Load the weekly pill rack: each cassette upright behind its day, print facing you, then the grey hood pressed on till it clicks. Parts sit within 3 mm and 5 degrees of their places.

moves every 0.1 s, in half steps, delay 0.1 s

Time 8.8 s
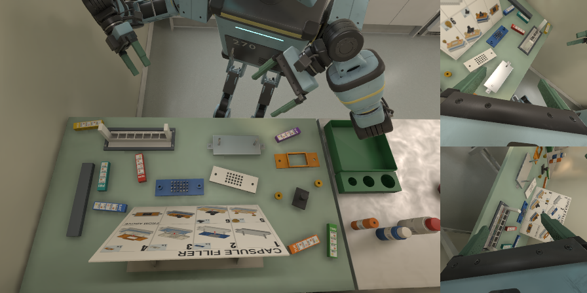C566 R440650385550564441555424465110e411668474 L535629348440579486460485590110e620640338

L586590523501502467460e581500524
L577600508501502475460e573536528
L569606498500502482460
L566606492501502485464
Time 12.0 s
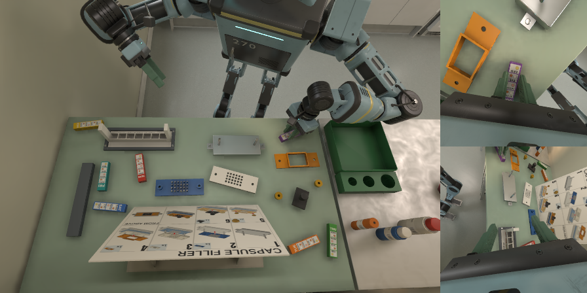C566 R463641364560571462504450413059e409654436 L574695352485598489459504591023e658655359

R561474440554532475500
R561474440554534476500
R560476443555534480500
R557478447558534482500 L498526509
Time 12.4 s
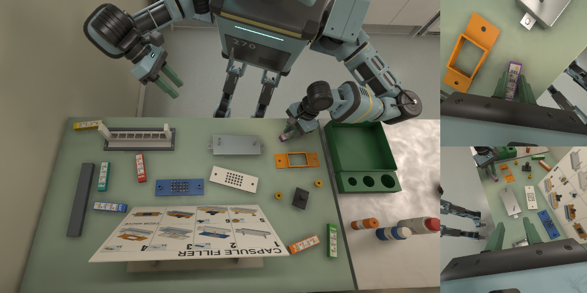C566 R476636352565573477475492403040e417647415 L574695352485598489459504591023e658656359

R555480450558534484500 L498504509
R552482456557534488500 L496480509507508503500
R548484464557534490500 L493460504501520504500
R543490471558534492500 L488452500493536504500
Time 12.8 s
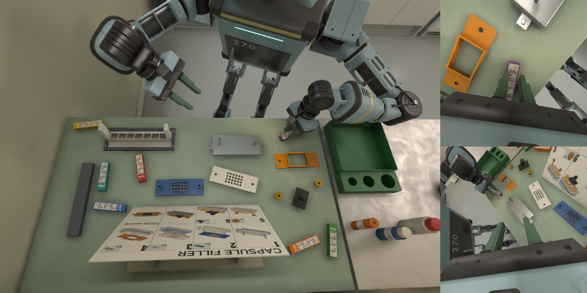C566 R487632343568573491456531416040e425641404 L573692353484598492463502593021e657655358

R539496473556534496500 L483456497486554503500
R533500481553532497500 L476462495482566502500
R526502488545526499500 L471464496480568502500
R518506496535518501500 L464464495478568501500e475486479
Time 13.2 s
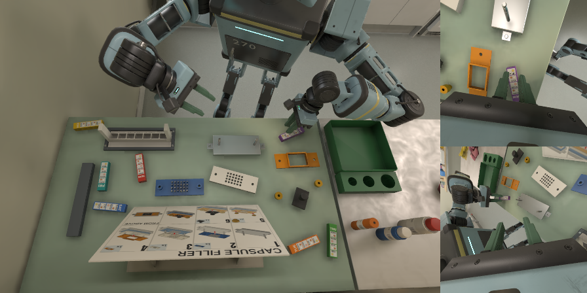C566 R495631338570571507439564452040e436634394 L568682352477597488511514598021e654652355

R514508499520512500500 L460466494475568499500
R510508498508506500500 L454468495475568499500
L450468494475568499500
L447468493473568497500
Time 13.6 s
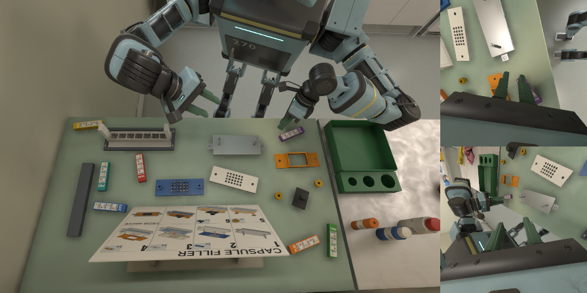C566 R498633337570571510437568462040e438634393 L560676351471594484553529580021e649650350

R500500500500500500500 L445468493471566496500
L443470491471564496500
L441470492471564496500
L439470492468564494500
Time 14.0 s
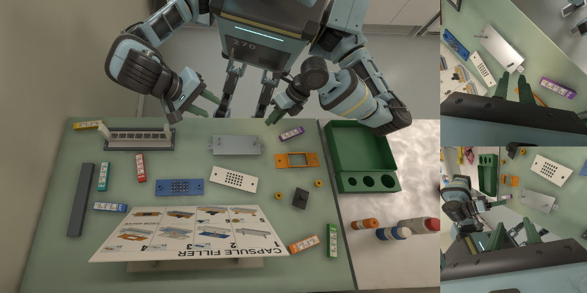C566 R498632337570571510437568462040e438634392 L546668349464591480586541530021e635647343

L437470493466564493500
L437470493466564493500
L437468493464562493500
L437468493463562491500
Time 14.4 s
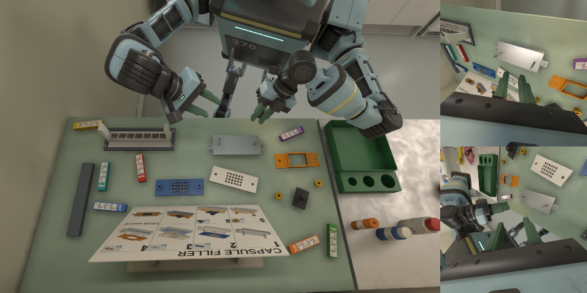C566 R498632337570571510437568462040e438634393 L532661347458587475590537476021e623643339

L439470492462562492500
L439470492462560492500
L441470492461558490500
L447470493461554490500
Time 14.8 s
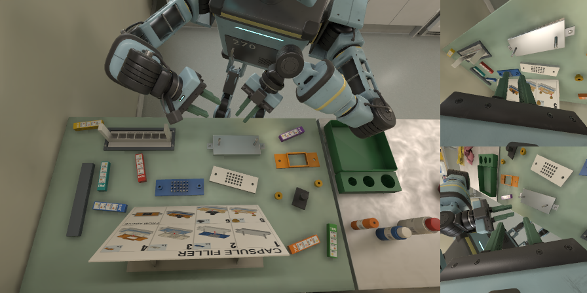C566 R498633337570571510437568462040e438634393 L520655345452583472573520435021e615639337

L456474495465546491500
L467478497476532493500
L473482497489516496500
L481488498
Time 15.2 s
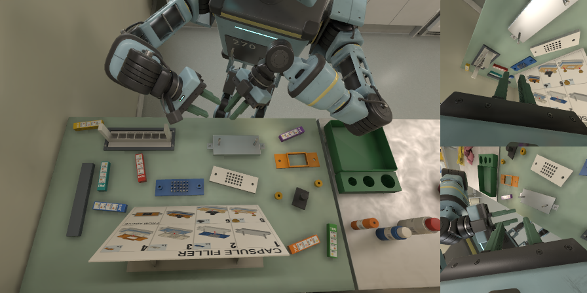C566 R498633337570571510437568462040e438634393 L510649344448580469550499413021e607632336

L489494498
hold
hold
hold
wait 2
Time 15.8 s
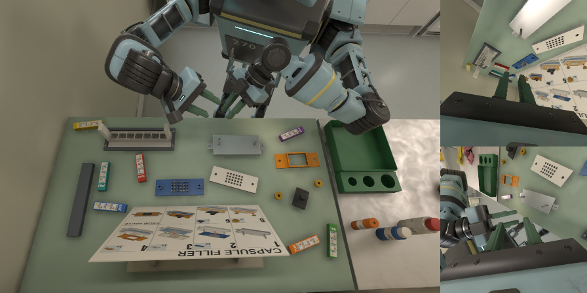C566 R498633337570571510437568462040e438634393 L509648344448580469550499413021e605632336

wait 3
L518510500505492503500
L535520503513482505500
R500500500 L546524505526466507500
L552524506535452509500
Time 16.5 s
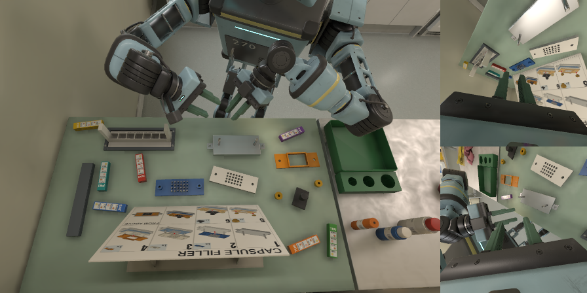C566 R498633337570571510437568462040e438634393 L514651344449581470558507419021e609634336

L555524507539444510500e542518504
L559526508541440510525
L561526508539438510500
L563528507538438508500
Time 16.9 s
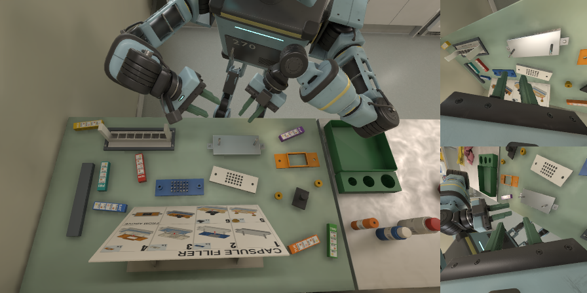C566 R497632337570571510437568462040e438634393 L527657346455585473585531456033e617638337

L563528507537438509500
L563526507535438509500
L561526508534436507500
L561526508534436505500
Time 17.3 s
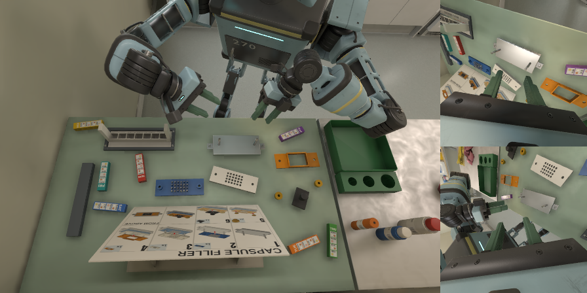C566 R498633337570571510437568462040e438634393 L542663348462590478589542517046e631645341

L560526506534434505500
L558526506532434506500
L555526507529434504500e550502522
L553526507529434502500
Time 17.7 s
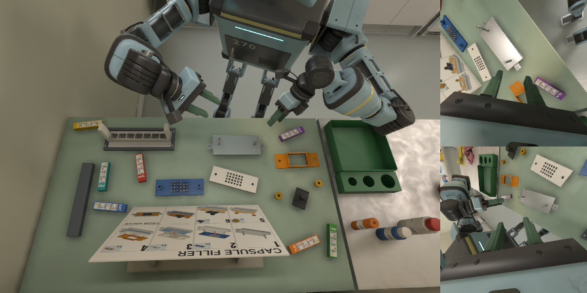C566 R498633337570571510437568462040e438634393 L555669350468593482566535566046e642647346

L550526506527434503500
L546526507527432501500
L542526506524432499500
L538526504522432499500
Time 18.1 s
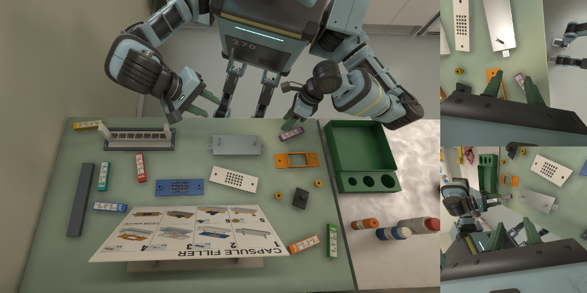C566 R498632337570571510437568462040e438634393 L564674351475596487529521593046e649648350

L532526506522430499500
L527526505520432500500
L519524502516442499500
L513520501514454497500
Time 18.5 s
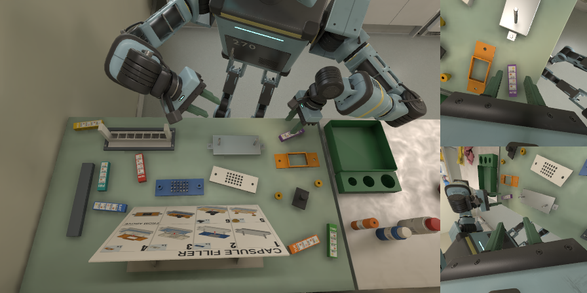C566 R498633337570571510437568462040e438634393 L571680352481598491479505598046e654649354

L506518501510470498500
L504516501504484499500e507500505
L502510502
L500502500500498500500
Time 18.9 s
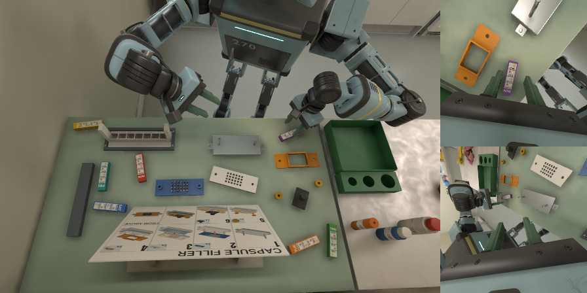C566 R498632337570571510437568462040e438634393 L572683353484598493460500591046e655650355

hold
hold
hold
L513520503503500493500
L524540507504500489500
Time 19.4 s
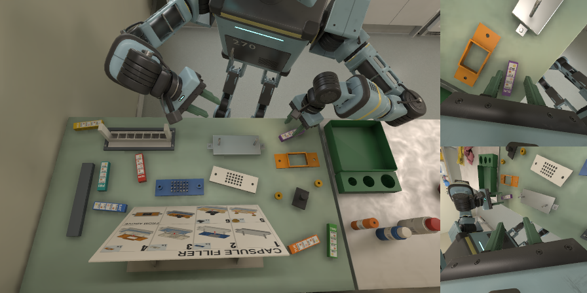C566 R498633337570571510437568462040e438634393 L572683352484598493459500591046e655650355

L526550507505500487500
L522552506506500489500
L513546503
L504538501
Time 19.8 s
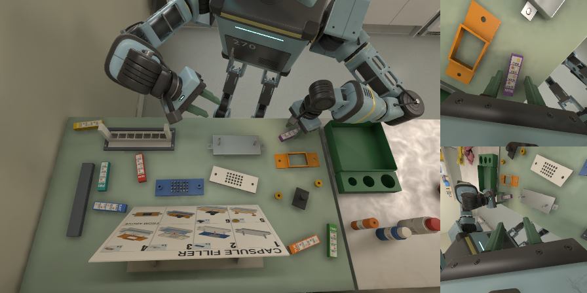C566 R498633337570571510437568462040e438634393 L578695354493600497459500591046e657654358

L500526500
L500516500
L500508500
hold
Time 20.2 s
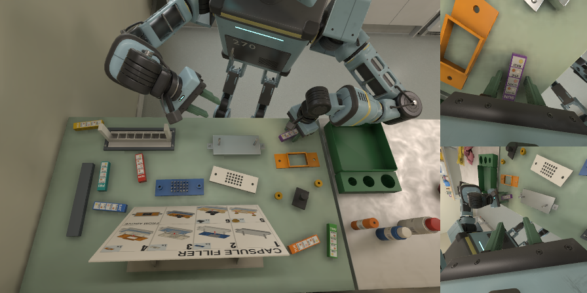C566 R498633337570571510437568462040e438634393 L578700354493600497459500591046e658656359

L500500498500498498475
hold
L498500500500500500500
hold
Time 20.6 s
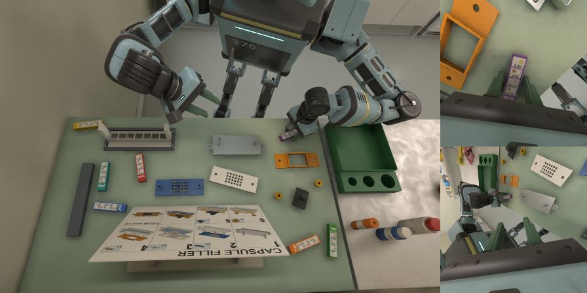C566 R497633337570571510437568462040e438634393 L578700354494600497458500591026e657656359

hold
hold
L500500500500500500495
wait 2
L500478500
L496456501
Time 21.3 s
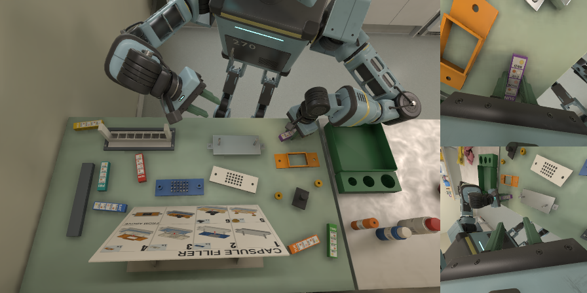C566 R498633337570571510437568462040e438634393 L578700354494600498459500591025e657656358

L477452507498506500500
L454456514496516503500
L438462515493536506500e440496459
L431464514489556508500
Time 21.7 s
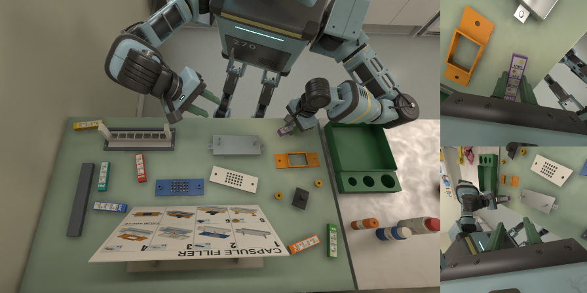C566 R498633337570571510437568462040e438634393 L573690356493600496464501593025e651655353

L431466512485564507500
L435466509483566508500
L438468505481566508500
L441468500479564506500
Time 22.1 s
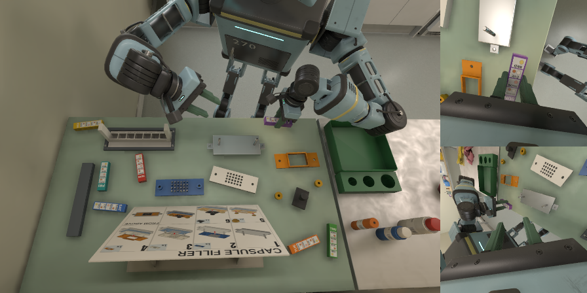C566 R498633337570571510437568462040e438634393 L558683358484598491509510599025e637653345

L444468497478564504500
L446470495476564503500
L447470493474564503500
L451470490474564501500
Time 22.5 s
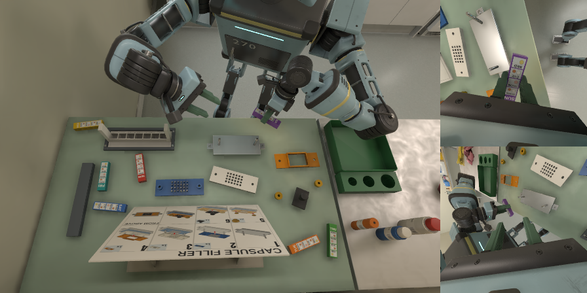C566 R498633337570571510437568462040e438634393 L544675357473595484559529576025e625650340

L455470489471562500500
L454470487469562500500
L456470487469562500500
L458470484467560499500
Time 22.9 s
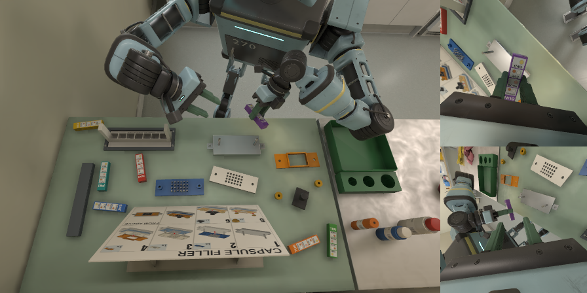C566 R498633337570571510437568462040e438634393 L534668354464591479585542532025e619645338

L461472481465558497500
L462472483464558495500
L462470483462558496500
L464470483460556494500
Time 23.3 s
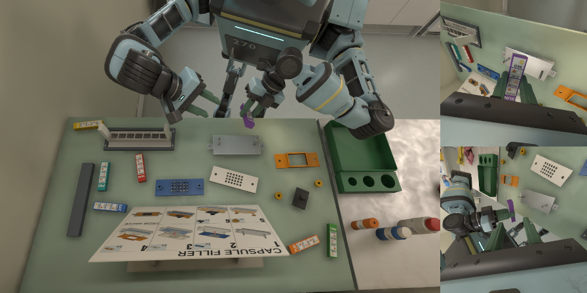C566 R498633337570571510437568462040e438634393 L526663351456586474590542488025e617642337

L465470481460556492500
L464470483460554492500
L464470485458552492500
L467472487458550492500
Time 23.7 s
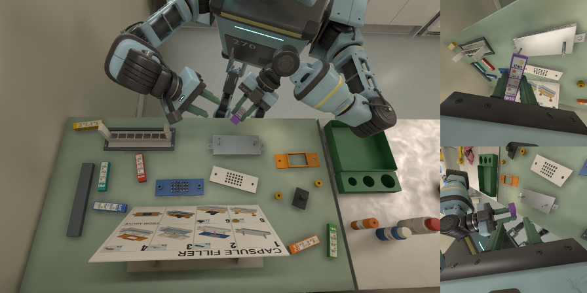C566 R498633337570571510437568462040e438634393 L517656347447579468573523436025e613635337

L473474487462542494500
L477478488470532494500
L480482492483520495500
L481484496
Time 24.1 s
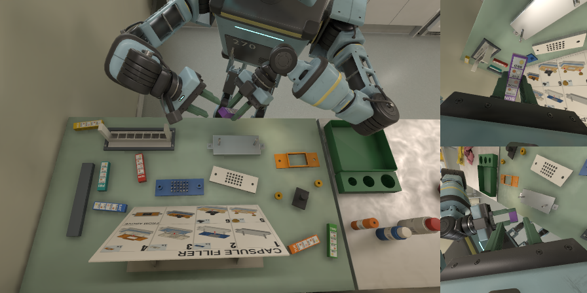C566 R498633337570571510437568462040e438634393 L512651344442573465553502415025e612632336

L489490498498502500500
hold
hold
L500500500
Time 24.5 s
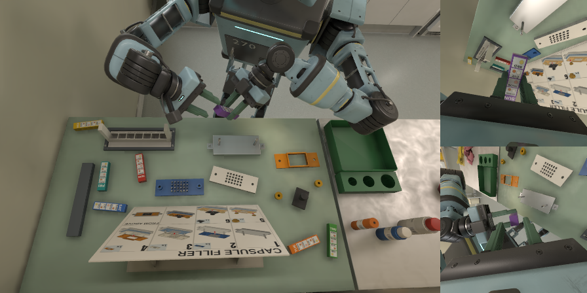C566 R498633337570571510437568462040e438634393 L509649343441573465550499413025e610631336

hold
hold
hold
R512514508500502500500
R523530514500504498500
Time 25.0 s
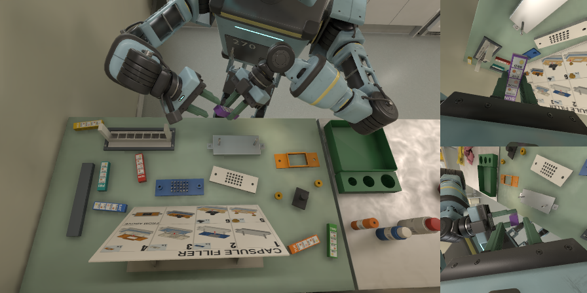C566 R498633337570571510437568462040e438634393 L509649343441573465550499413025e610631336

R527534511
R526528505
R523520501
R515512501
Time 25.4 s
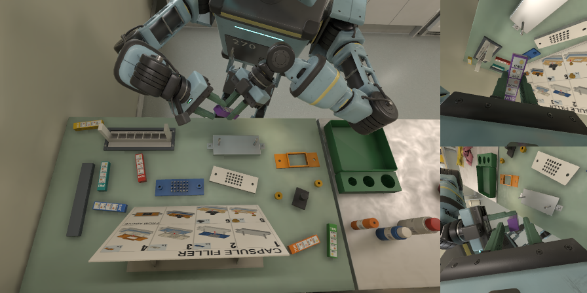C566 R503639340570570509437568463040e436639394 L509649343441573465550499413025e610631336

R506506501
hold
hold
R500500500500502500475
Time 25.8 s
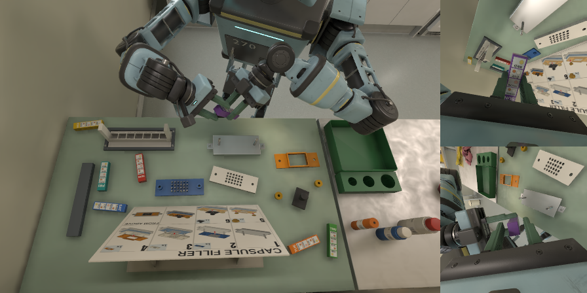C566 R505641340571570509437568463040e437641394 L509649343441573465550499413025e610631336

hold
R498498500500500500500
hold
R500500500
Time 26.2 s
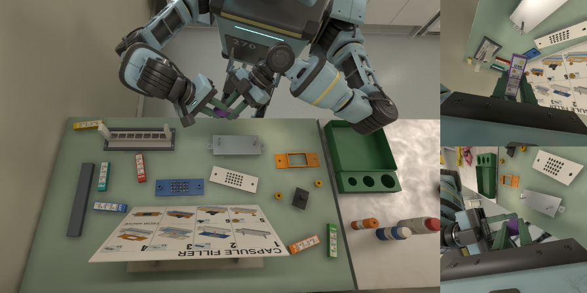C566 R505641340571570508436568464019e437641394 L509649343441573465550499413025e610631336

hold
R500500500500500500495
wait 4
L500500500500500500521
hold
hold
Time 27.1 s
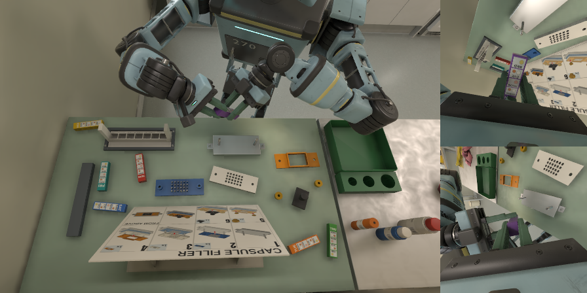C566 R505641340571570508436568464019e437641394 L509649343441573465550499413042e610631336

hold
hold
hold
L509490504
L523474512
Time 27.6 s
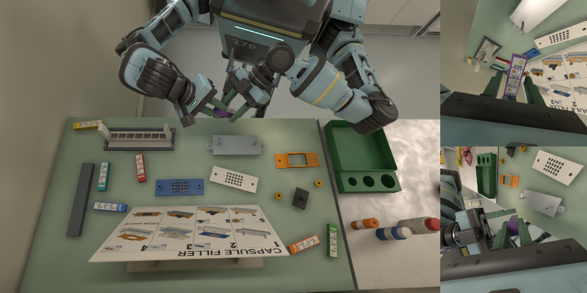C566 R505641340571570508436568464019e437641394 L509648344441573465550499413046e610631336

R486498503498498500500 L533464513504492501500
R460498504495494503500 L537468509515482505500
R427496505487488507500 L534480497526468509500
R397492505478478511500e465476528 L533492483535454511500e523494501
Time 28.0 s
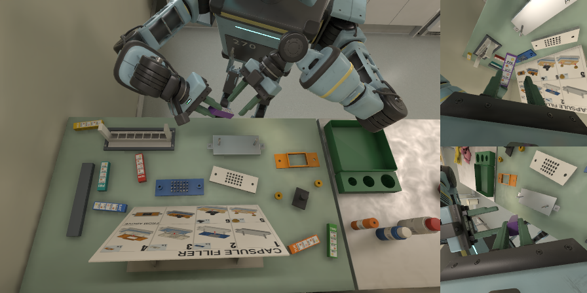C566 R496640340568573508437564457019e433640396 L517641345443574465561510422046e615628337

R379488507472472514500e453452540 L537502472540446514500
R375486510473470516500e454438544 L543508462540442514500
R375486510475468515500e461434547 L548512455540440516500
R375486510475468515500e468430543 L553516448538440517500
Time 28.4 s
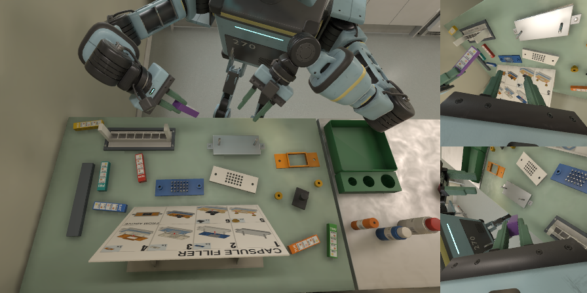C566 R473638342560580506442549435019e426631403 L525642339449579465583534455046e620628338

R377486509477468517500e478434539 L555518442536440515500
R381490508477468517500e490444529 L558520437536440515500
R387494507479468515500e494458520 L561522432533440513500
R393498508481466516500e499460516 L567526427533438513500
